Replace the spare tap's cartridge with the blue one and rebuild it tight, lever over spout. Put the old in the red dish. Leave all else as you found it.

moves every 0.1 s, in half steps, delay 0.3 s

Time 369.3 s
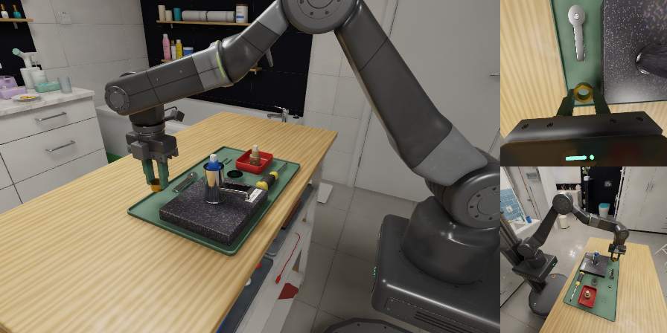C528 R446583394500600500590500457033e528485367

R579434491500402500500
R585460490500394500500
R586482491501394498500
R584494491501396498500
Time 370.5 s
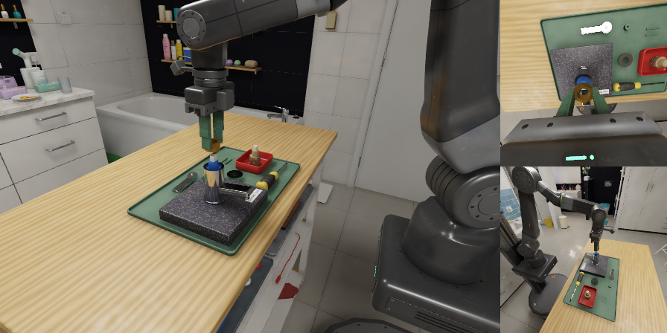C528 R480561390500600500546500589033e560463363

R502500501
R502510501
R503522499
R504534498
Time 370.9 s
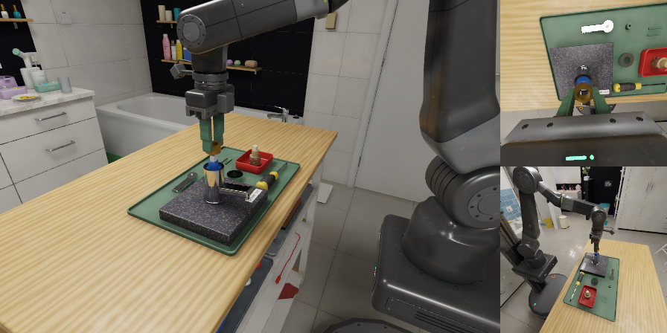C528 R481561390500600500546500589033e560463363

R503538499
R503532499
R503522499500508500500
R503510499500548500500
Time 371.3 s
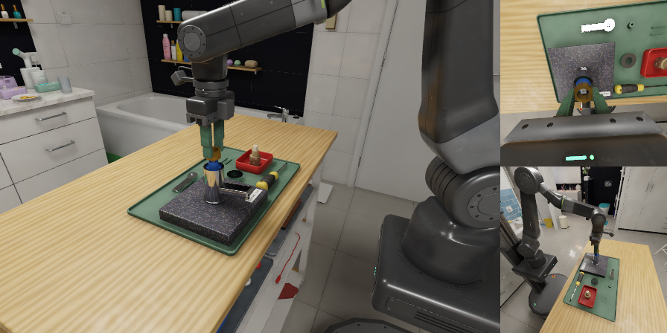C528 R481567390500600500546500589033e557465363

R502502501500592500500
R502502501500616500500
R502502501500620500500
R502502501500620500500
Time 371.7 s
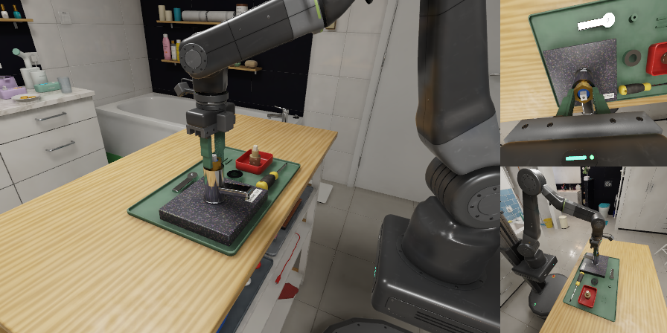C528 R481571390500600500558500581033e556465363

R502502501500620500500
R502502501500620500500
R502502501500620500500
R502502501500618500500
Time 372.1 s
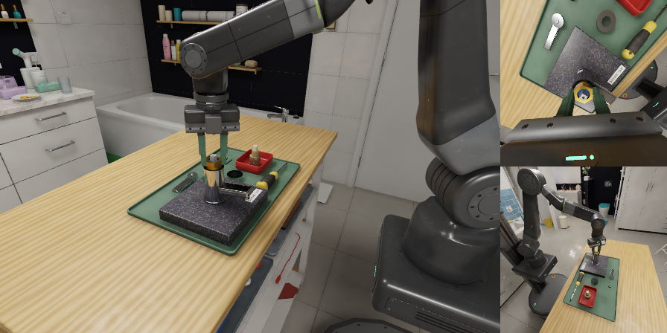C528 R481571390500600500600500508033e556465363

R502502501500618500500
R502502501500620500500
R502502501498620499500
R503502502498620499500
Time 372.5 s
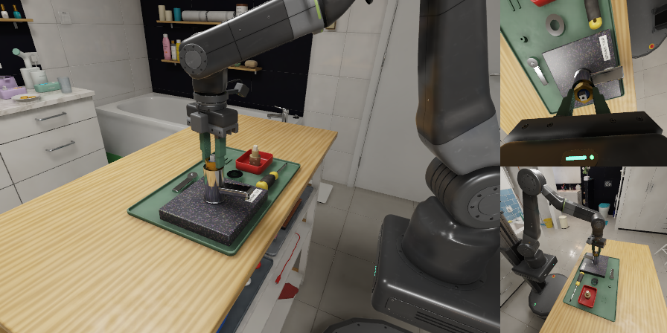C528 R480571390500600500562500421033e556465363

R503502502500620500500
R503502502500620500500
R503502502498620499500
R503502502500620500500
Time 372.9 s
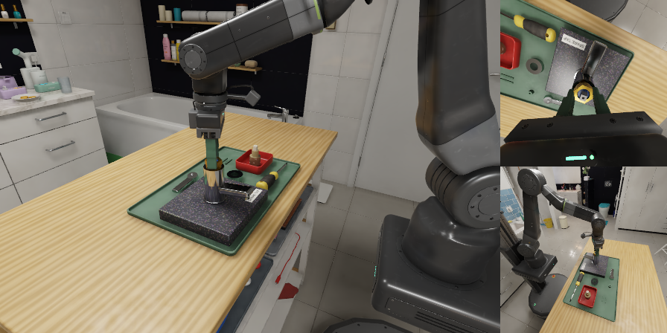C528 R480571390500600500489500401033e556465363

R504502500500620500500
R503502499499620502500
R503502499499620502500
R503502499499620502500
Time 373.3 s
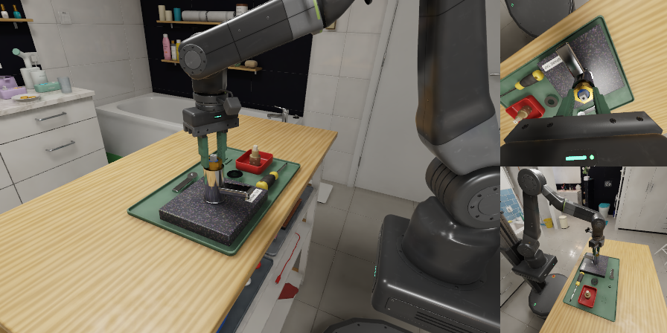C528 R480571390500600500410500455033e556465363

R503502499499620502500
R503502499499618502500
R503502499499618502500
R503502499500620500500
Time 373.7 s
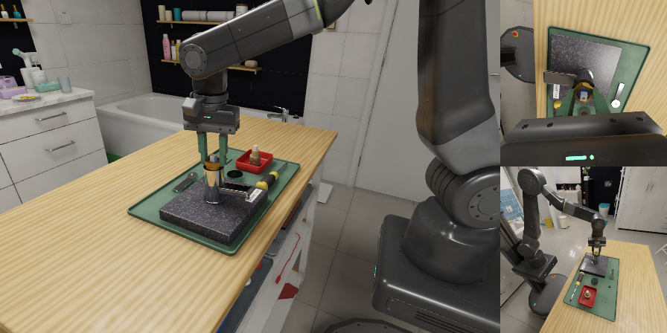C528 R481571390500600500405500531033e556465363

R503502499500612500500
R503502499499572502500
hold
hold
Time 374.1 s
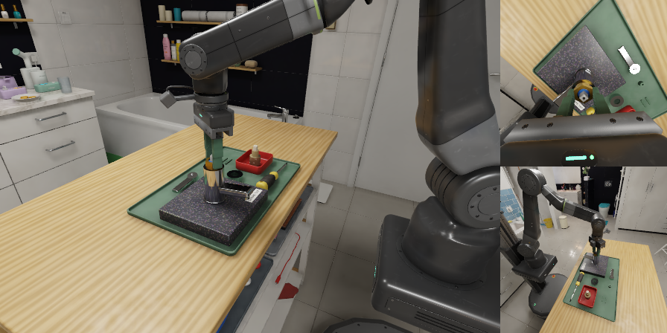C528 R481571390500600500473500596033e556465363

hold
R502502501500500500514
hold
hold
hold
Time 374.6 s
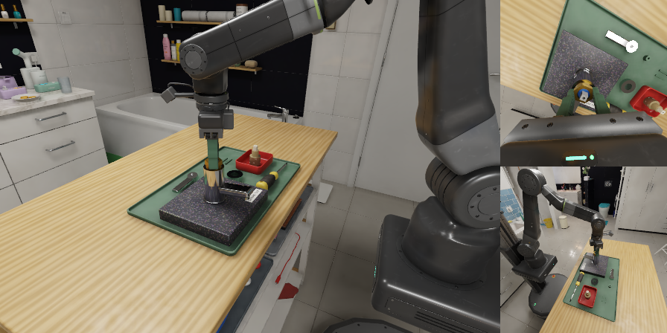C528 R481571390500600500494500600033e556465363

R503498499500474500500
R501498498500428500500
R501498498499396502500
R500498500499386502500
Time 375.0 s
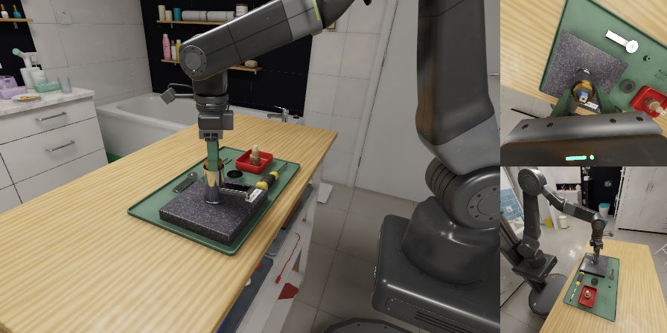C528 R481572390500600500494500600047e555466363

R502496501502384501500
R503498499502384501500
R503498499500382500500
R503498499500382500500
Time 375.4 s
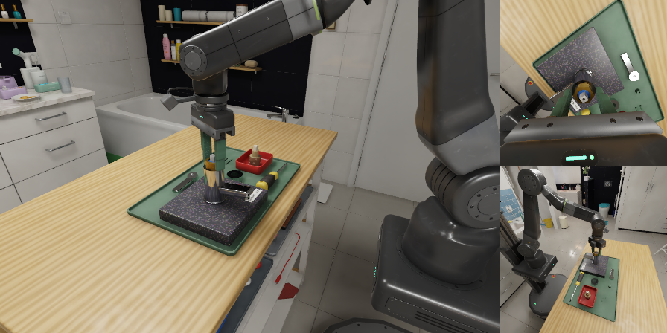C528 R480572390500600500433500574047e555466363

R503498499500384500500
R503498499500384500500
R502498501500384500500
R502498501500384500500
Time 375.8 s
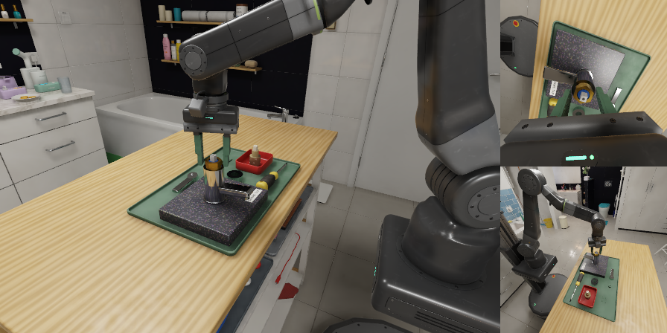C528 R480572390500600500400500496047e556465363

R503498499500384500500
R503498499500382500500
R503498499500382500500
R502498501500384500500
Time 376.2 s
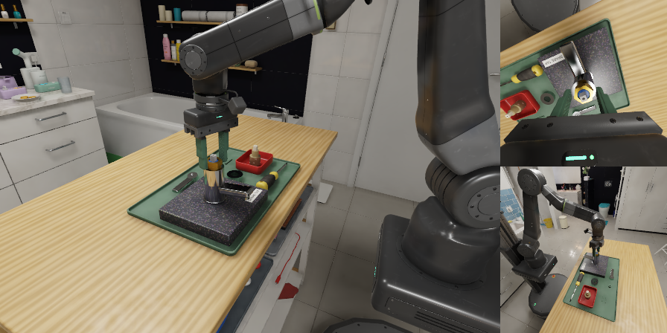C528 R480572390500600500447500415047e556465363

R502498501500384500500
R503498499502384501500
R503498499502384501500
R503498499500384500500
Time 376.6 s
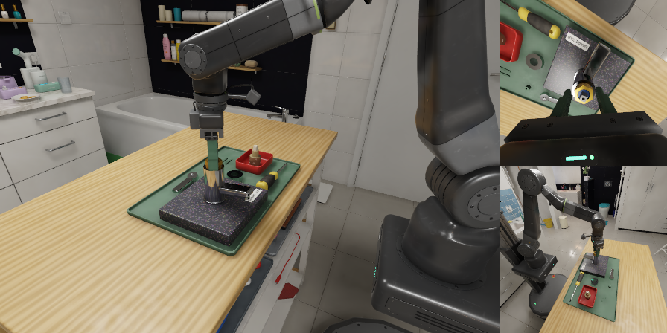C528 R480571390500600500531500405047e556465363

R503498499500382500500
R503498499500382500500
R503498499500384500500
R500498500500384500500
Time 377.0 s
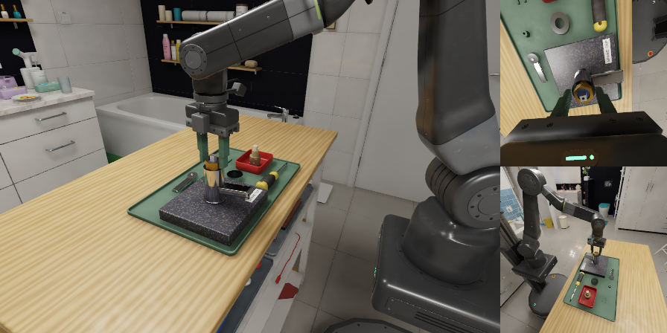C528 R481571390500600500588500453047e556465363

R500498500499410502460
R503498499499456502460
R504498500500488500460
hold
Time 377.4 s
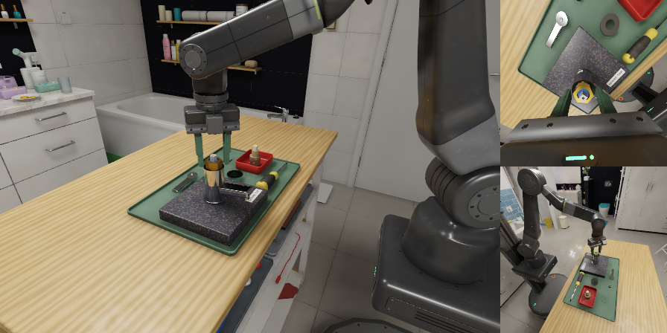C528 R480571390500600500589500546047e556465363

R502500501500500500462
hold
hold
hold
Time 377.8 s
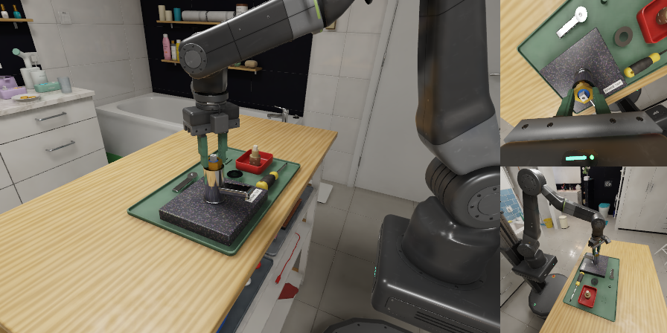C528 R481571390500600500583500555033e556465363

R503500499500550500500
R503500499500598500500
R503500499500614500500
R502500501500616500500
R502500501500618500500
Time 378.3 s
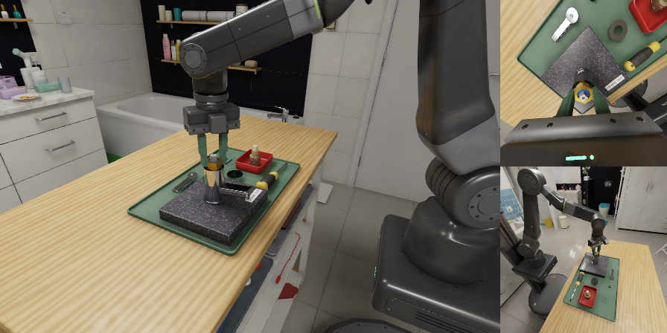C528 R481571390500600500594500533033e556465363

R502500501500618500500
R502500501500616500500
R502500501500616500500
R502500501500616500500
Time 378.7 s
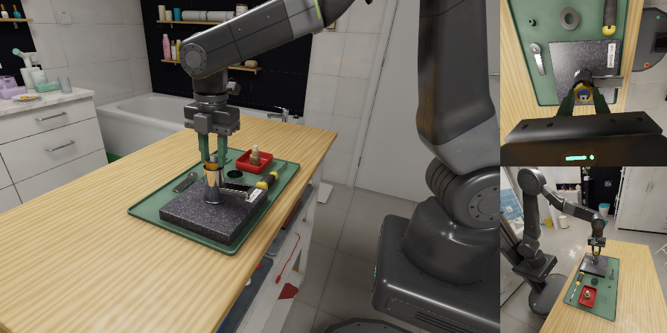C528 R481571390500600500580500440033e556465363

R502500501500616500500
R502500501500618500500
R502500501500618500500
R502500501500616500500
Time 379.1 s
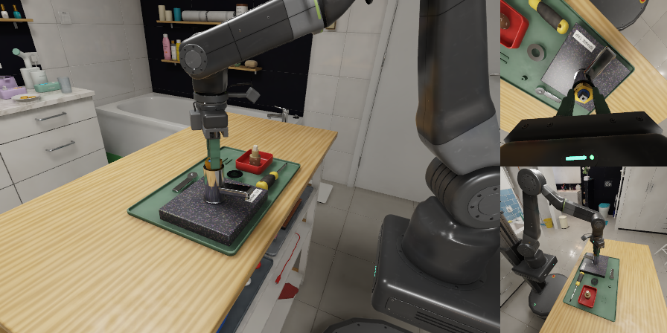C528 R481571390500600500517500401033e556465363

R502500501500616500500
R502500501500618500500
R502500501500618500500
R502500501500616500500
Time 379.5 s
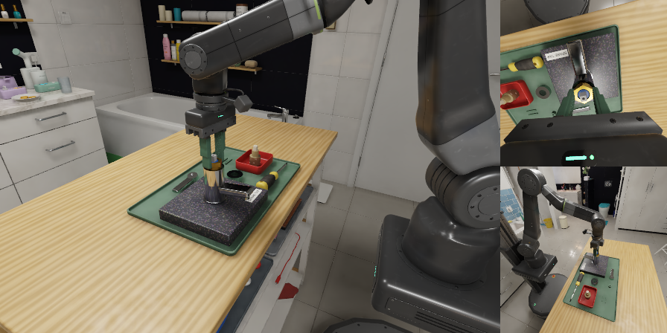C528 R481571390500600500435500424033e556465363

R502500501500616500500
R502500501499616502500
R502500501499616502500
R502500501500618500500
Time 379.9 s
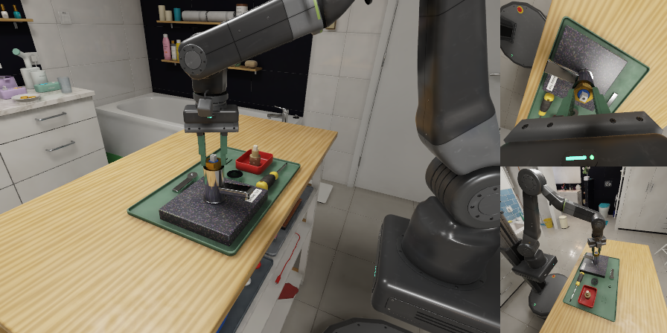C528 R481571390500600500401500511033e556465363

R502500501500618500500
R502500501500616500500
R502500501500608500514
R502500501500568500500
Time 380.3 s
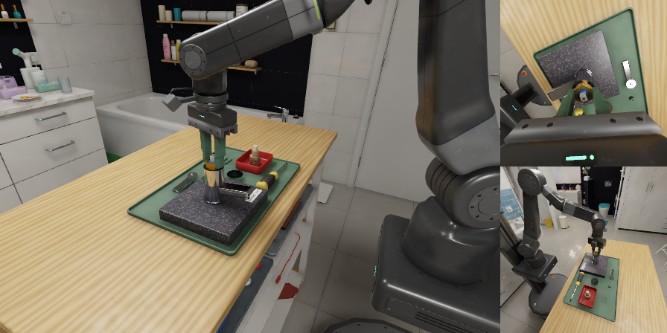C528 R481571390500600500436500577033e556465363

R502500501500526500500
hold
hold
R503498499
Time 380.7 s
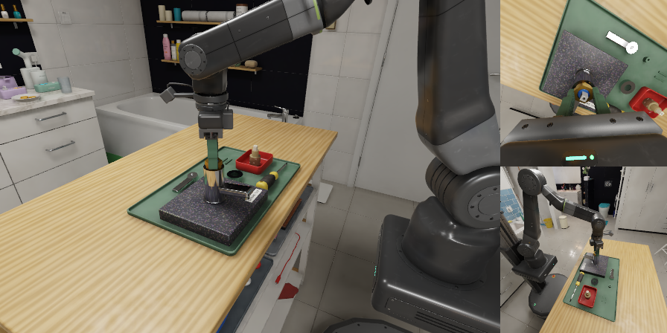C528 R480571390500600500494500600033e556465363

hold
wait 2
R503498499500452500500
R503498499499402502500
R501498498499384502500
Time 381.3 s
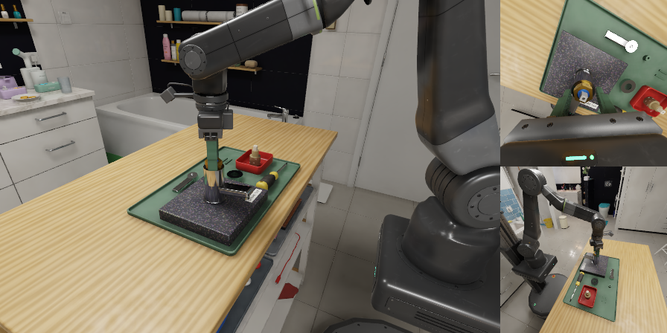C528 R481572390500600500494500600047e556465363

R502498501500384500500
R502500501502384501500
R503500499500384500500
R503498499500384500500
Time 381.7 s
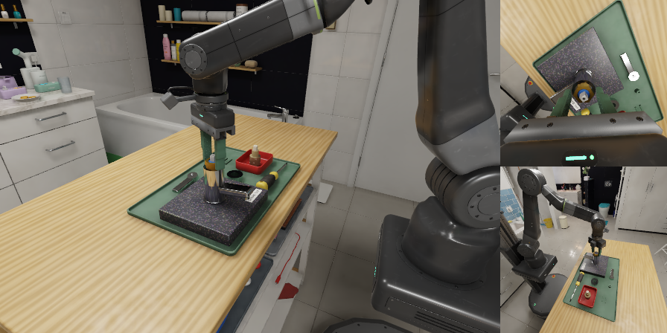C528 R480571390500600500433500574047e556465363

R503498499500384500500
R503498499500382500500
R503498499500382500500
R502498501500384500500
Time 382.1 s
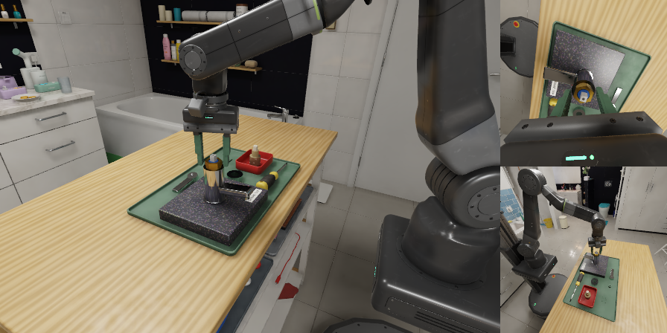C528 R480572390500600500400500497047e556465363

R502498501500384500500
R503500499500384500500
R503500499500384500500
R503498499500384500500
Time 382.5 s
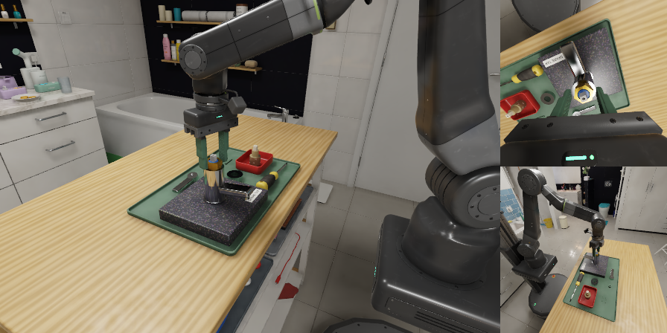C528 R480571390500600500439500421047e556465363

R503498499500382500500
R503498499499382502500
R500498500499384502500
R502498501502384501500
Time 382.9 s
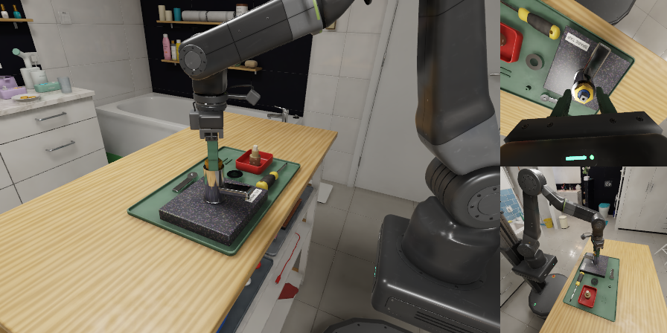C528 R481572390500600500521500402047e556465363

R503498499502384501500
R503498499500384500500
R503498499500384500500
R502500501500382500500
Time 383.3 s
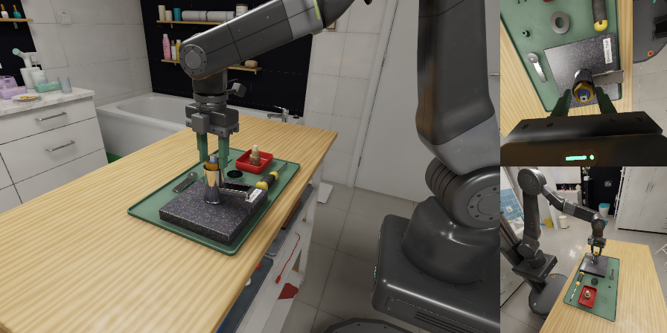C528 R480572390500600500588500453047e556465363

R503498499500390500460
R503498499500432500460
R503498499500476500460
hold
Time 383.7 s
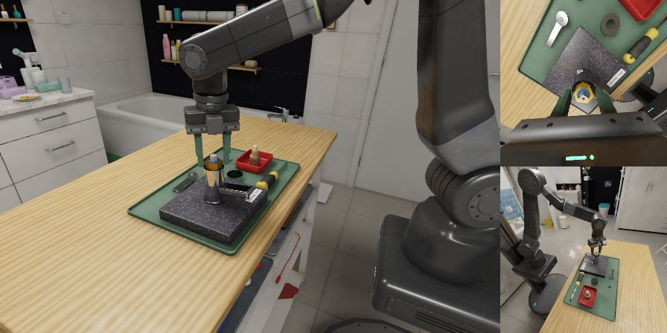C528 R480572390500600500593500537047e556465363

R502500501500500500467
hold
hold
hold
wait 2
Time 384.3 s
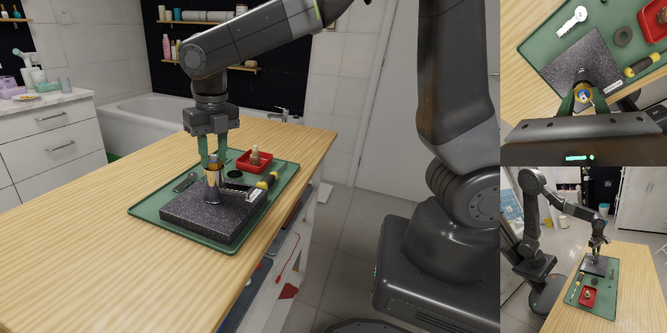C528 R481571390501600500583500555033e555466363

R502500501500548500500
R502500501500598500500
R502500501500616500500
R502500501500616500500
R502500501500616500500
R502500501500616500500
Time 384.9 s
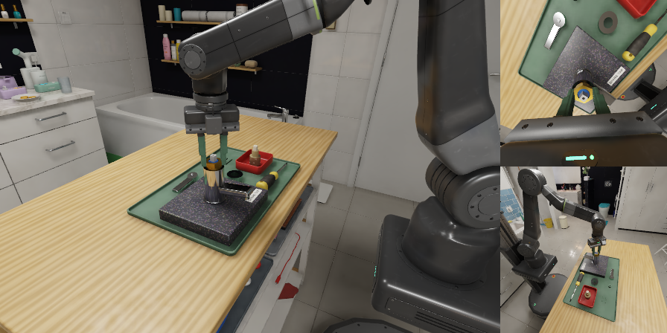C528 R481571390500600500599500512033e556466363

R502500501500618500500
R502500501500618500500
R502500501500616500500
R503500499500616500500
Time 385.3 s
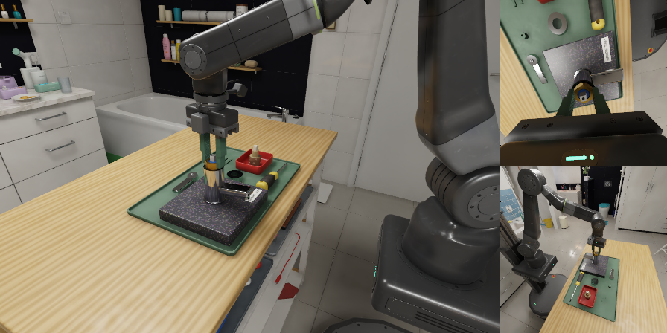C528 R480572390500600500573500432033e556465363

R503500499500616500500
R503500499500618500500
R503500499500618500500
R503500499500616500500
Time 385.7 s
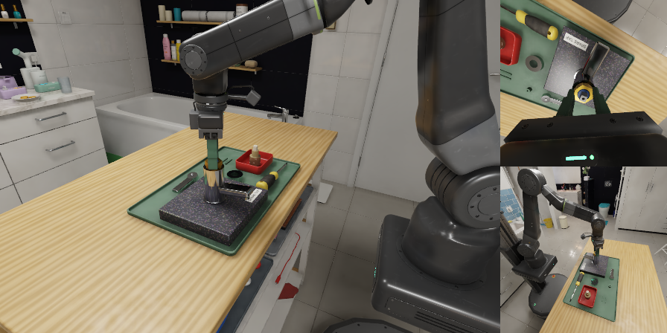C528 R480572390500600500495500400033e556465363

R503500499500616500500
R503500499498616499500
R503500499498618499500
R503500499498618499500
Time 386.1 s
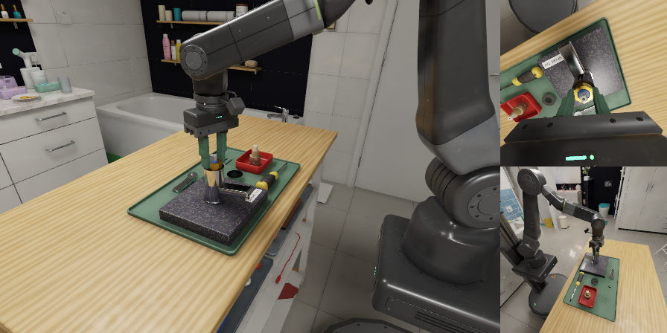C528 R480572390500600500420500440033e556465363

R503500499498616499500
R503500499498616499500
R503500499499618502500
R503500499499618502500
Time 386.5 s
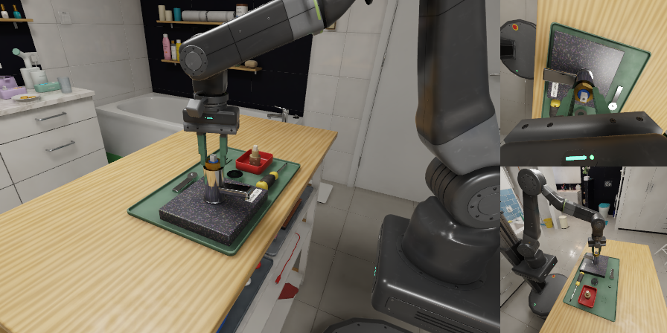C528 R481572390500600500403500522033e556465363

R503500499499616502500
R502500501499608502514
R502500501499568502500
R502500501499526502500
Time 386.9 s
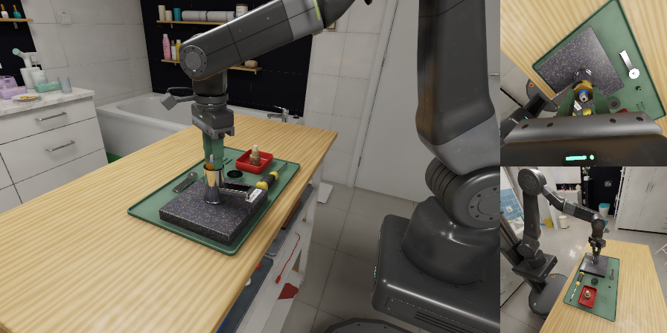C528 R481572390500600500455500589033e556465363

hold
hold
R501498498
hold
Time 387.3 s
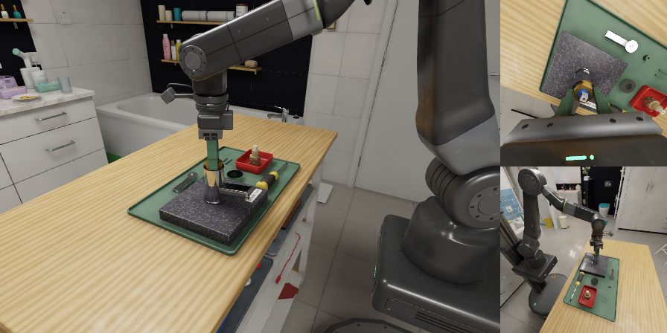C528 R481572390500600500495500600047e555466363

hold
hold
R503498499500456500500
R503498499500412500500
R503498499500396500500
